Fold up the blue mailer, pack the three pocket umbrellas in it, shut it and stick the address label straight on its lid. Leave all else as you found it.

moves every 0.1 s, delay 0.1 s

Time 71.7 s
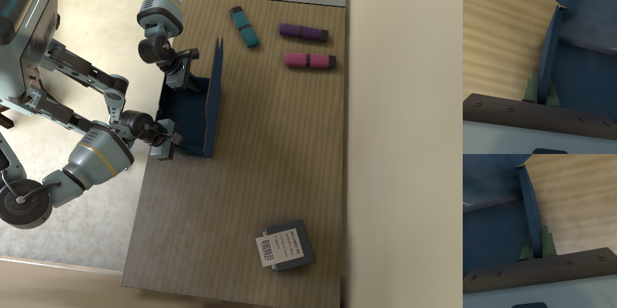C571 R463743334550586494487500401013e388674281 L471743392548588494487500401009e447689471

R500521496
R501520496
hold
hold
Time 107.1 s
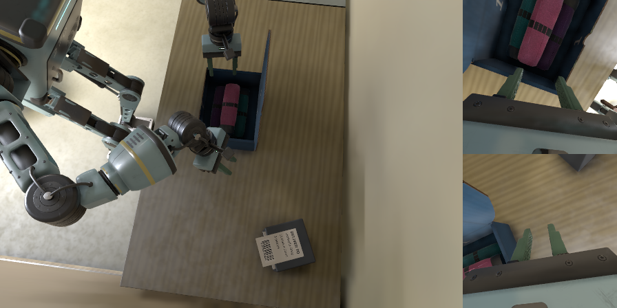C571 R497722316547586483467500406030e409664281 L491723395502597474400500493061e468672482

R495500485500504500500 B493493519
R496500486500504500500 B494494518
R497500488500503500500 B495495516
R497500490500503500500 B495496514
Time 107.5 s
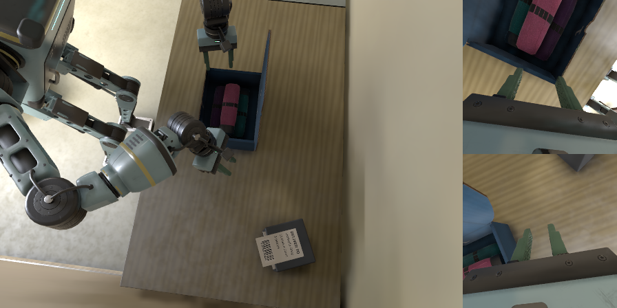C571 R498722316547586483467500406030e410664279 L488723401503597475401500488061e461672486

R497500492 B495497512
R497500494500502500500 B496497509
R498500496 B498498506
R500500497 B499499503
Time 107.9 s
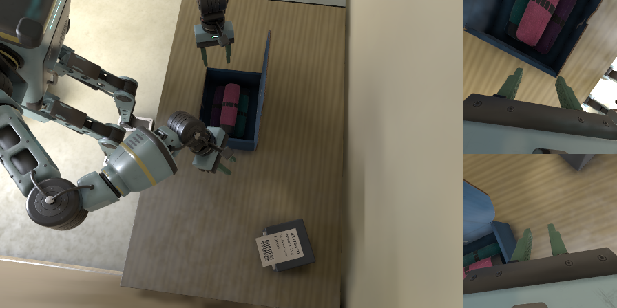C571 R497722316547586483467500406030e410664279 L487723404504597475401500485061e457672488

hold
hold
hold
hold
R500493501501493499516 L505491502500499500485
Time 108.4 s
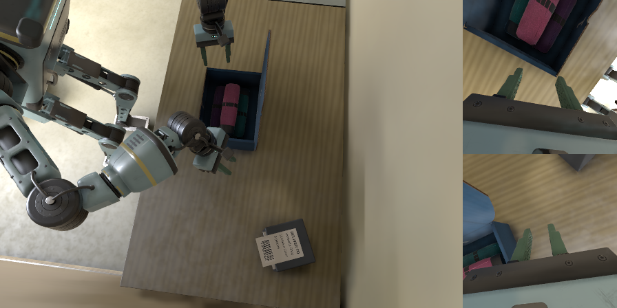C571 R497722316547586483467500406030e410664279 L487723404504597475401500485061e457672488

R499486503501486497500 L509482504
R498482503501483496500 L512477504501498500500
R498482503501482497500 L513477504
R499481503502482497500 L514476504501498501500
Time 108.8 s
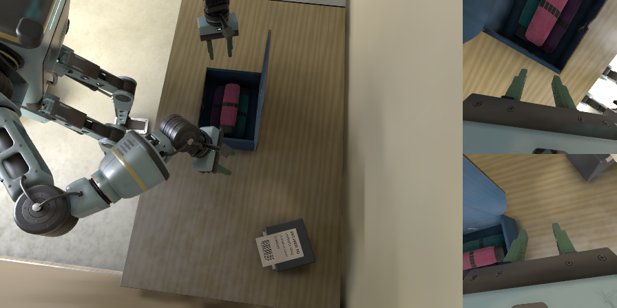C571 R497715317554584496490502401046e404662275 L491714405504597476402500483046e458667488

R498481504502482497500 L514477504
R498480504501482497500 L514476504501498500500
R499480504501482497500 L514477505
R499481504502482497500 L514477504501498500500
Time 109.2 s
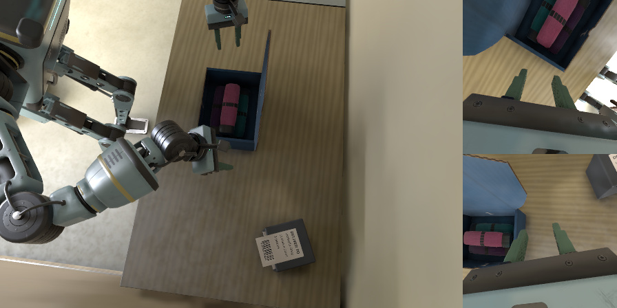C571 R496706319557581513517504402046e399660271 L497704407504597477402500480046e459662486

R499481503502482497500e491493495 L514477504e502484494
R499481503502482497500 L514476504501498500500e502482493
R500482503501482497500 L514477505
R505486502501482497500 L516479504500498500500
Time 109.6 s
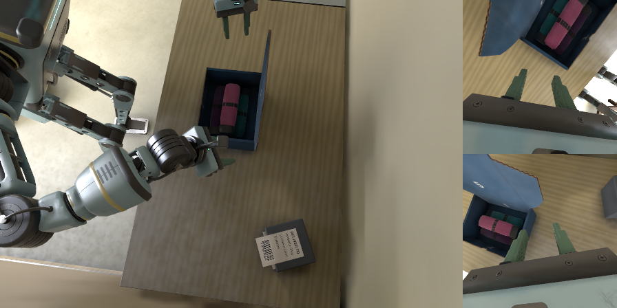C571 R496698320555578530543505410046e396658270 L504694409505597478403500478046e459655483

R511490501501482497500 L518482502501498500500
R516494499501482497500 L521487500501498500500
R519495497501482496500 L524492498501498500500
R519496498502482496500 L527494497501498500500
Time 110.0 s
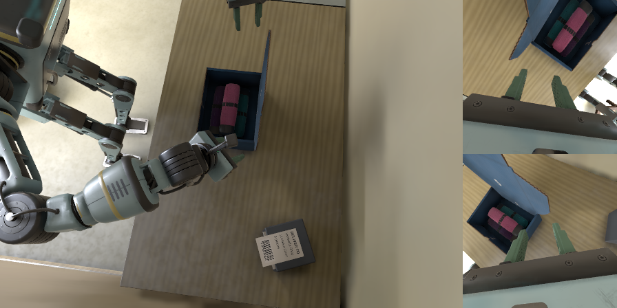C571 R502694320548575546566503425046e402660273 L513688409505598479403499475046e460651475

R519496498502482497500 L527494496501498500500
R520496497501482497500 L526495497501498500500
R518496498501483497500 L525495497
R511498499500490497500 L516496499
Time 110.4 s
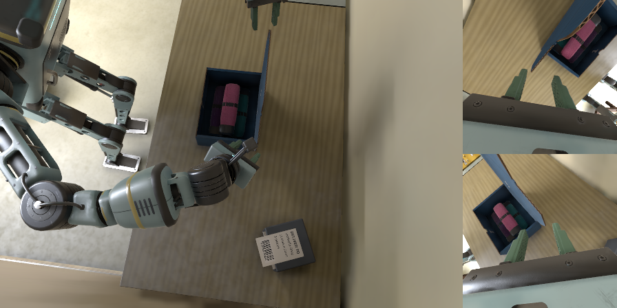C571 R510692319537571559583502445046e413662281 L524685408504598480404499473046e459647460

L505499500500499499500
R500500500500500500500
R500499500500500500500
hold
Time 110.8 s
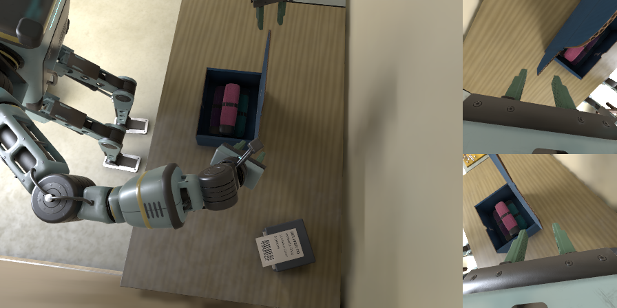C571 R511692319537571560585501447046e414662282 L525685408505598480404499472046e459647458

R500500499
hold
R502505505 L500507498
R507515514e509504507 L500520495
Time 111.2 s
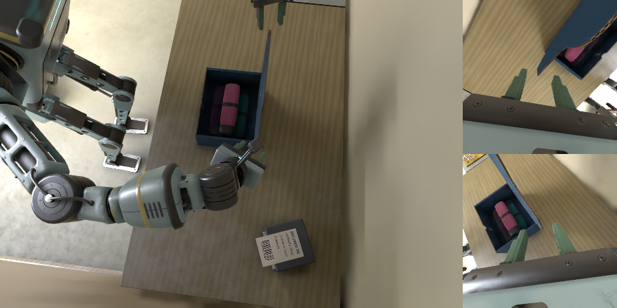C571 R511692319537571560585500447046e415662282 L525686407505598480404500472046e459648458

R510521520500499500484e510505510 L499528492500499500484
R508520520 L498528493
R501514516500500500460 L494520494500500500461
R492507512 L488509494
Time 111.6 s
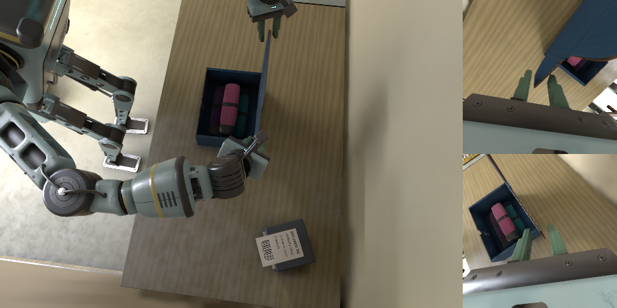C571 R514701328536571561585501448015e418665286 L524697404505598480404499471016e460654459

R489501507500501500500 L487501495500499500500
R493500503500503500500 L493501499500497500500
R494501504500508499500 L494501498500493499500e501498510
R493501505499514498500 L491501497500486498500
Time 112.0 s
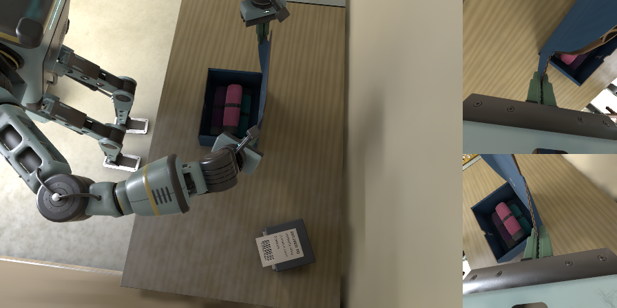C571 R511701329541571558582500443002e413665281 L520697403507598480406500466002e460655465

R491501506500518497500 L489502496499482497500
R491502507500519496500 L489502495499481496500
R491502507500518496500 L490502495499481496500
R491502507500518497500e491491493 L490502495498481496500
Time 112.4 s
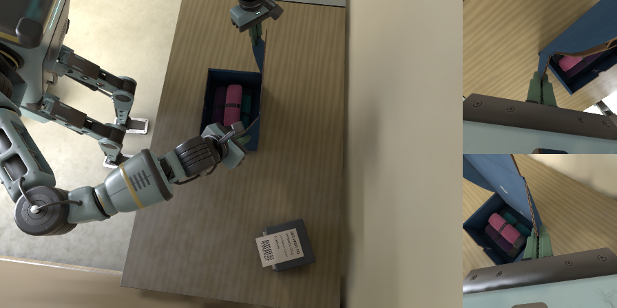C571 R507701332560567544563495422002e404663275 L516698402518597482419504442002e460656472

R492502508500518497500 L491502495498481496500
R492502509501518497500 L491502494498481496500
R493502509501518497500 L491502494498481496500e500498501
R494502509501518496500 L492502494497481496500e500498501
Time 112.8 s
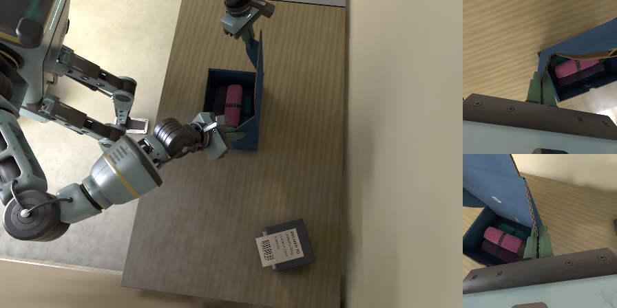C571 R504702335574562526538494408002e402663273 L512698400528595486439506421002e460656474

R495502509501518496500 L492503494497481496500e500499499
R495502509502518496500 L493502493497481496500
R496502509502517496500 L493502493496481496500
R496502509502518496500 L494503493496482496500
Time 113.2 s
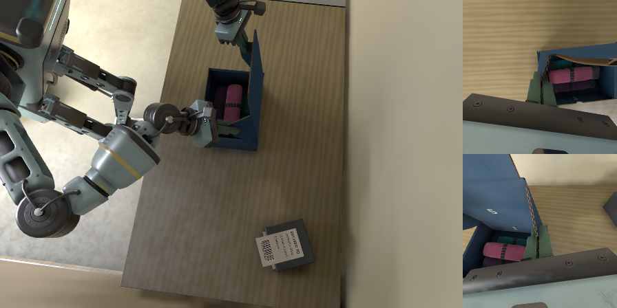C571 R501703338582557507510496401002e405669276 L508700398537593490464504407002e460656474

R497501509502518496500 L494502493496482496500
R498501509503518496500 L494502493496481496500
R495504507502514492500e512513513 L492505494496486492500
R490509504499506486500 L488510497497494486500
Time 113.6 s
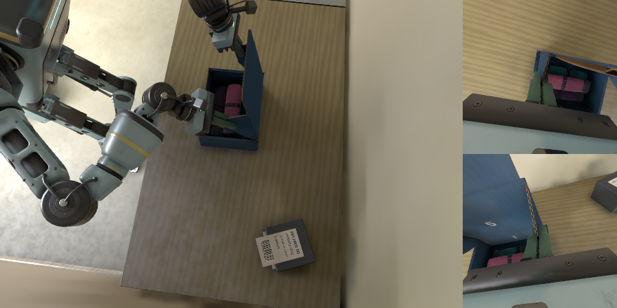C571 R500705341586549487484502401002e412676282 L506701395545589495489499401002e460658471

R487511503497500483500 L485513500498499482500
R486512502496498482500 L484514501499501481500e499507511
R488514502495498482500 L485516502499502480500
R489515502495499481500 L486517501499502480500
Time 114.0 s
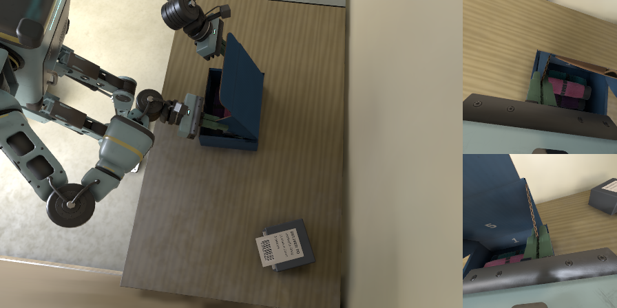C571 R494710342596524487486502401002e406686282 L499707396568573492489499401002e460662476

R490516502496499481500e491522505 L488518501499502480500
R491516502496499481500e494520507 L489518500499502480500
R494512502496499486500 L491514500499501485522
R497506502 L495507499499501492500
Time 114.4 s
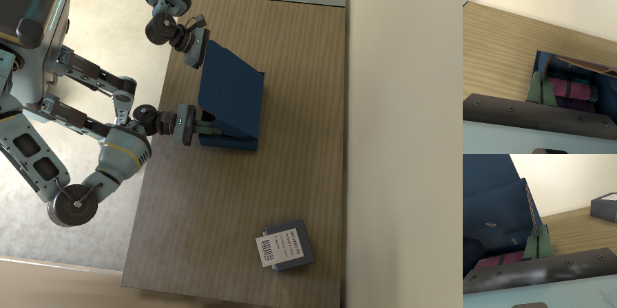C571 R490717342599498487487501401002e402695284 L495714397584553490488500401006e459669476

R500501502498500498500
R500499500
hold
hold
hold
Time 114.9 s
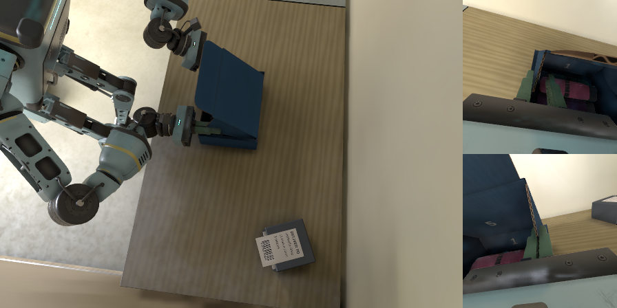C571 R490717343599497488488500401002e402695284 L494715397585551489487500401024e459670476

hold
R501499499
hold
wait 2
L482489502
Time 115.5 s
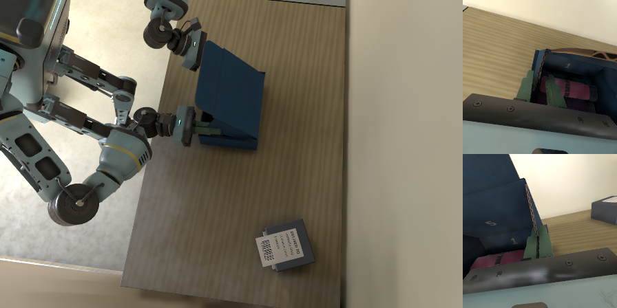C571 R490717342599497488488500401002e402695284 L494715397585551489487500401024e459670476

L465479505501501501530e501490500
L469476508506505501500
L483478510512510502500
L489479511514512503500
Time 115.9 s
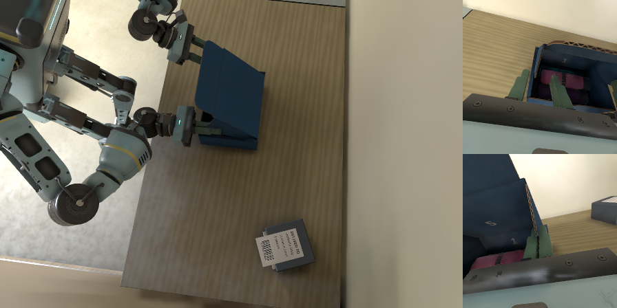C571 R490717342599497488488500401002e402695284 L483706399584552487482506402053e460663479

L490478510514513503500
L490479509514513503500e498470514
L491479509515513503500
L495479505515513503500
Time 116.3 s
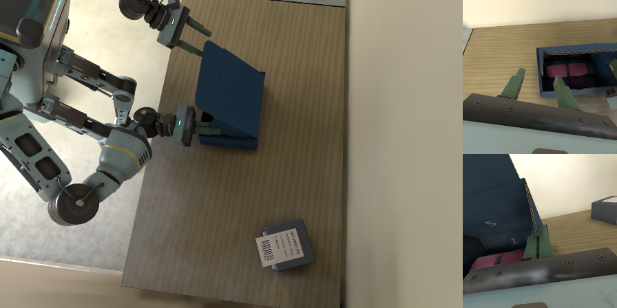C571 R490717342599497488488500401002e402695284 L479697404579559483462525411054e459651485

L501478500514513503500
L506478495514512503500
L510478492514512503500
L511479490514513503500
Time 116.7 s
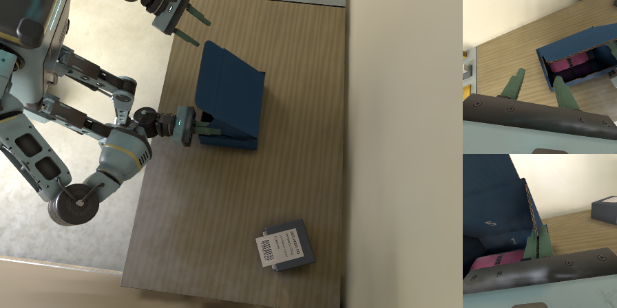C571 R490717342599497488488500401002e402695284 L480687403573566482445541427054e457641486

L511479489514513503500
L510482487514513503500e497479490
L509487485514513502500
L508494482514513502500
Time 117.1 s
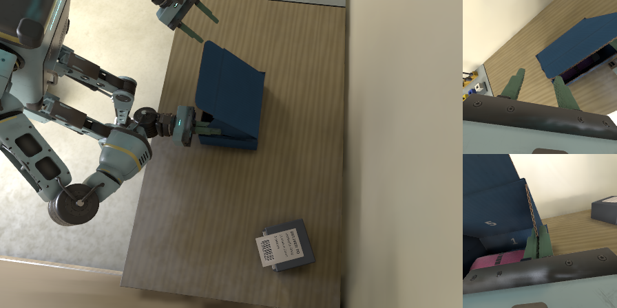C571 R490717342599497488488500401002e402695284 L484679398566573482430551449054e456632482

L507500478514513503500
L507502476514513503500
L507503475514513502500
L506503475514513502500
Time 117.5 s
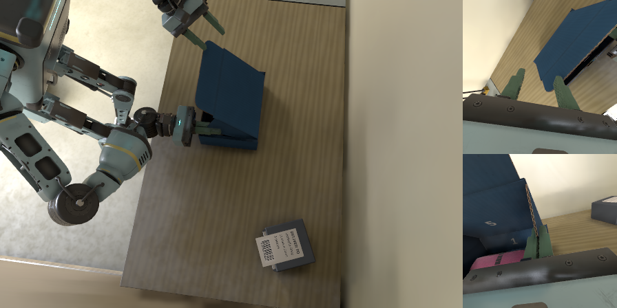C571 R491717342599497488488500401002e402695284 L487679388560579486421556476054e456631470

L506503475514513502500
L506503475514514503500
L506503477513513503500
L504501486508508501500
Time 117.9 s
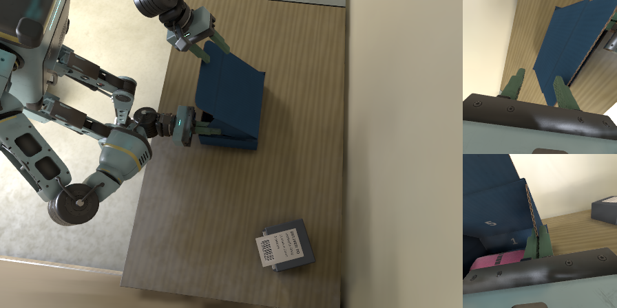C571 R491717342599497488488500401002e402695284 L490680377554583491417555504054e455631456

hold
R500499500
hold
L499502500500500500500e499497500
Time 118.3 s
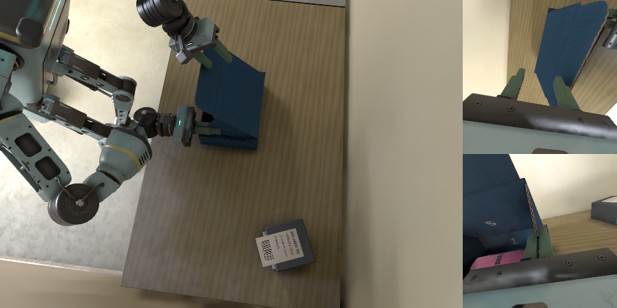C571 R490717342599497487487500401002e402695284 L491680375554584493417554511054e455631454

L493513503
L487524506500501501500
L487530505
L491531503
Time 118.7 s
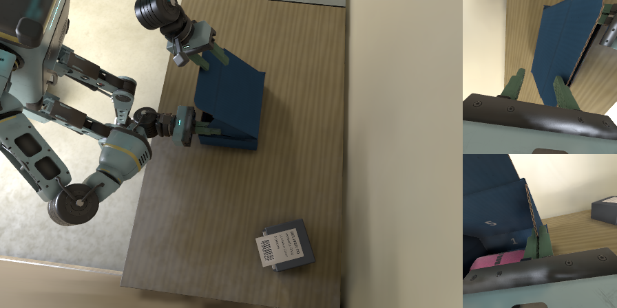C571 R490718342599496487487499401002e402695284 L487687376553584492417554511053e456633456

L499533501
L506532500e503515496
L513528500501500500500e502513494
L516523499
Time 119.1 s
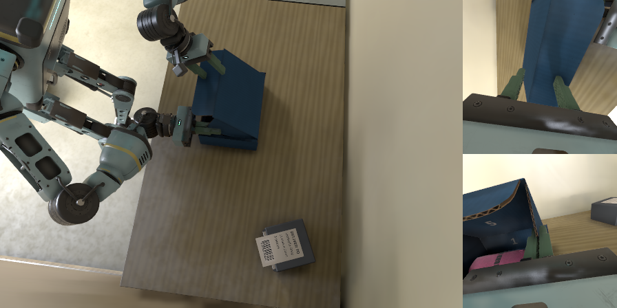C571 R490718342599496487487499401002e402695284 L487699376553584492416554511053e457639455

L519517499
L519511499500500500480
L512508499
R498499502502499499518 L505505500
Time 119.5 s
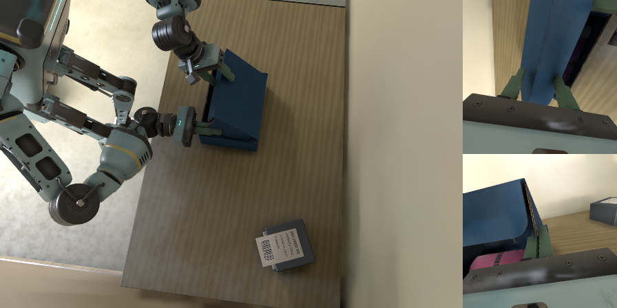C571 R491717342599497486486498401002e403695284 L494705375552585492416553512041e458643454

R498499502501498498500 L500504500
hold
hold
R498502500
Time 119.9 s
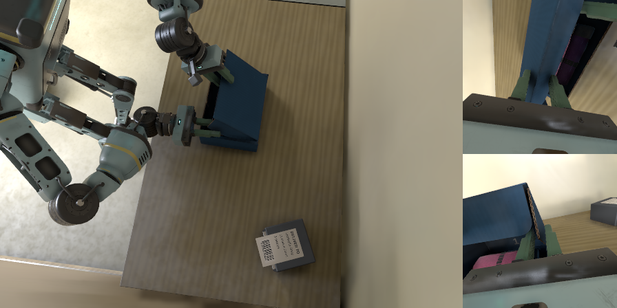C571 R490717342599496487487499401020e402695284 L494706375553585492416553512034e458643453

R486502501
R471502503 L500504500500500499500
R459502505e485504494 L495511501499500492500
R455500503e483502492 L491518502498500485500
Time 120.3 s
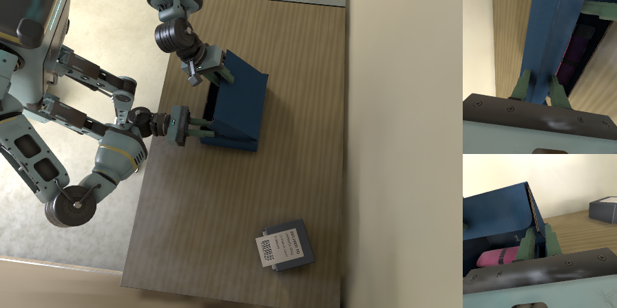C571 R482718343599496487487500401020e398697282 L494706375555583492418555511034e458644453

R470493487e480491484 L489521502498500484500
R488487472498500501500e479479477 L490522501499500487500
R500487471491500504500 L490520501499500492500
R504492479485500506500 L490518501499500498503
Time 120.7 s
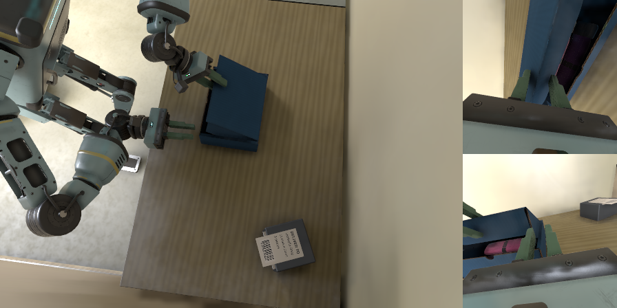C571 R471714336599497488487496401020e389690274 L489715376571570490431572510034e458648451

R506494485483500507500 L491515501501500507500
R505496488482500507500 L493511501502500514508
R505497489482500507500 L493506501502500518500
R506497488482500507500 L494504501503499519510e501500506
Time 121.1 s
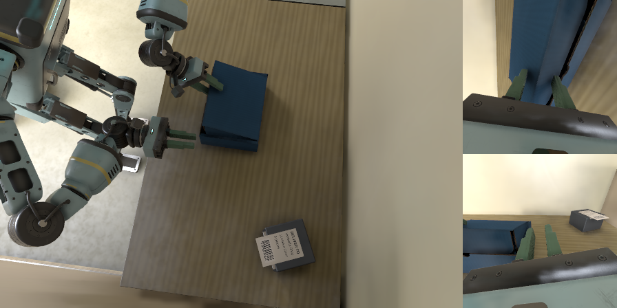C571 R473712330599504488490470405020e387683271 L485720377562578491423563511046e458650452

R506497489483500508500 L492506501503499519500e500500502
R505497488483500508500 L491508501502500518503
R505496489483499507500 L491513501501500516500
R505497488482500507500 L493517501502500513500
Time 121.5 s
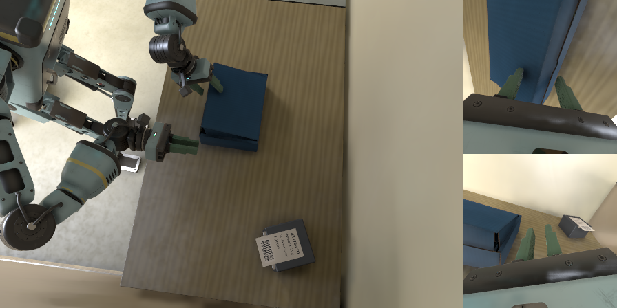C571 R475711325598513486495445417020e386678269 L482723377539592494409539513059e458652453

R505496489482500507500e502488497 L495515501502500510500
R505496489483500507500e502487496 L497513501501500507500
R505497488483500508500 L499511500500500504500
R505497488483500508500 L500508500
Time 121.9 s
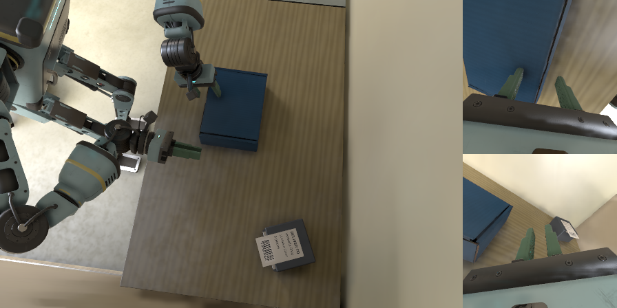C571 R477709320597519482502425434020e386673267 L480729377526596496405527513059e458657452

R506496489482500507500 L500499500
R505497490483500507500 L500489500
R503498494490500504500 L501476500e500483501
L501470500
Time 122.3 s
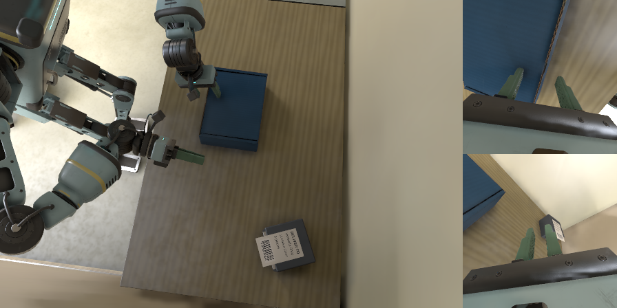C571 R479708316594524477512412454020e387670267 L480727377526597496404526513059e459654453

R500500499500500500500 L500479500
L500493501
L500499500
hold
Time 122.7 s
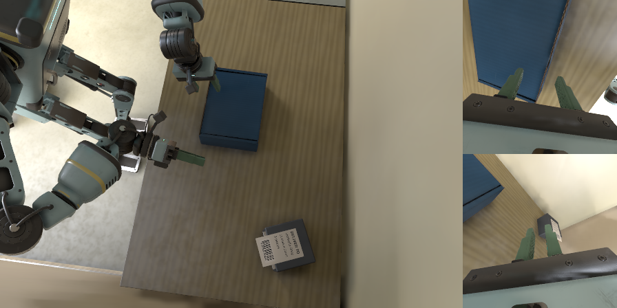C571 R480708315594524477512412455020e387670267 L480720377526597496404526513059e458651454

hold
hold
R500500501
hold
hold
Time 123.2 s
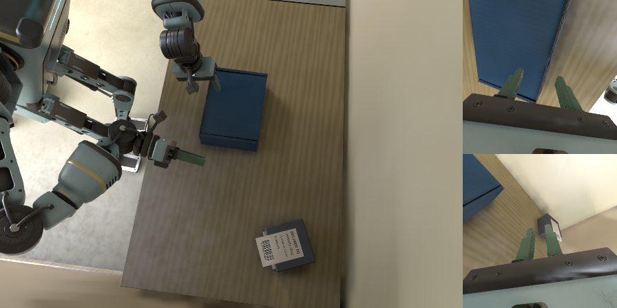C571 R480708315594524477512412455020e387670267 L480720377526597496404526513059e458651453

hold
R506502481496496501514 L511497508501500503500
R513505462492491503500 L523494516501501507500
R516506453491490503500 L528493520501501508500
R515506454492490503500 L526494520502501508500
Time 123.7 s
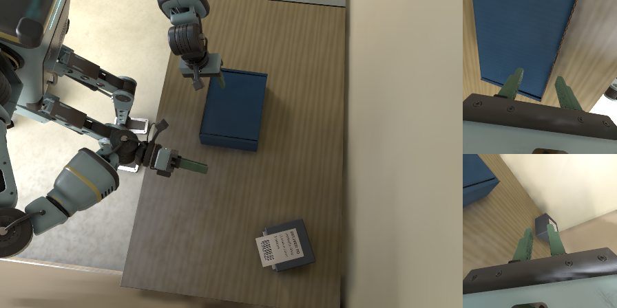C571 R483709305595525483517409463034e378667264 L486718382520598497403520514059e459652457

R515505454491490503500 L525494518502501508500
R515505454491490503500 L524494518500500507471
R515505455491490503500e493493498 L521495515496500506500
R515505456492490503500 L518496513492501506500
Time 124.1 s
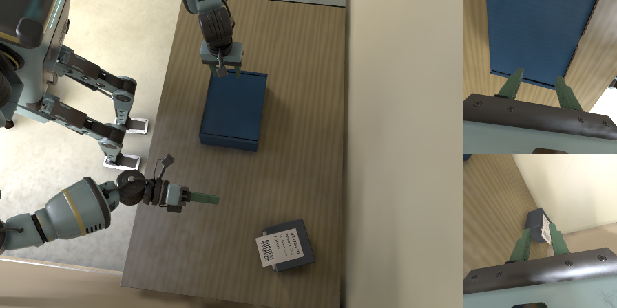C571 R490711285596528493526406478034e371664263 L497715389509600497402509515046e460653460

R515504459492491503500 L514497510490501505500
R514505462492492503500 L512497509491501504500
R511504470494493502500 L509498506493501504500
R507504479496495502500 L506499504495500503500
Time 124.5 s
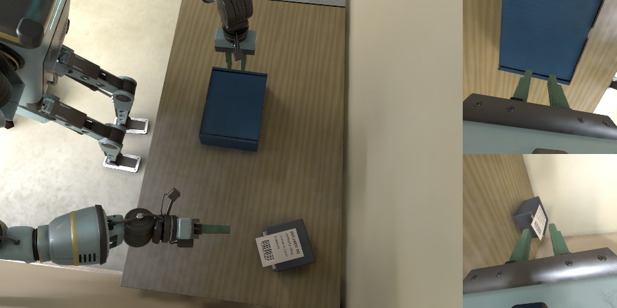C571 R496712267595531502531405494034e373666263 L503714394501599484401504516030e460656466

R505503485497497502500 L505499503496500502500
R505501487497498501500 L504498503496500501500
R504502487497497501500 L503499503497500502500
R504503486498497501500 L504500503497500502500
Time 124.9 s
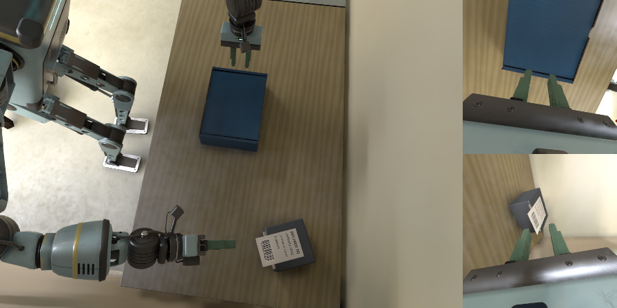C571 R498714261594534506534406500034e373673264 L505713395498597478401502516030e460658468

R504502486498498500500 L504500503497500501500
R503500493
R501499498
hold
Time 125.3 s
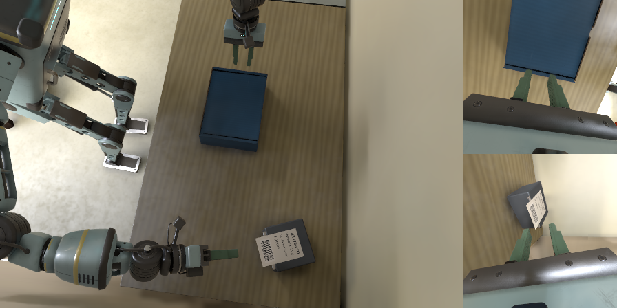C571 R500714256594534508534406503034e374676265 L507713396496597475401501516030e460658469

hold
R514518501500499500500
R528534502
R533533503
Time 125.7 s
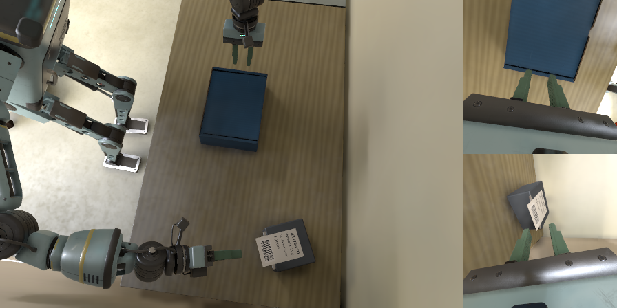C571 R505721257594534509534406503034e381684269 L506713396497597475401501516030e460658469

R531518502500501500490 L501500500
R528507503 Le500496499
R524503503
R514501501
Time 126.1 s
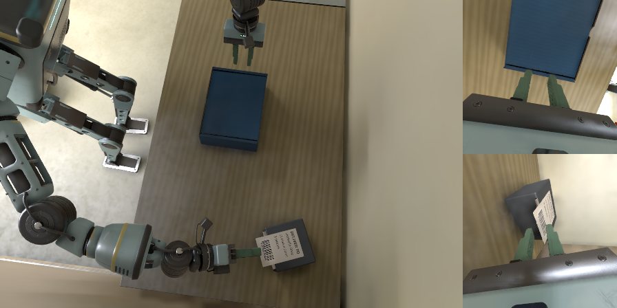C571 R518726258594534508534406502024e395689277 L507713396497597475401501516030e460657469

R504501500 L500501500500500501500
hold
R500499500499500500476
R500500500
